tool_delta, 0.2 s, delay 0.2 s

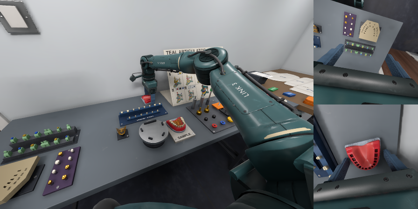R -44 331 536, -1 100 0, -42 0 91, 89. L -384 88 131, 0 100 0, -92 0 -39, 110. Base. Head -23 35. Camera 345, 0 57 82, 100 0 0

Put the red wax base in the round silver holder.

R500500500500500500489
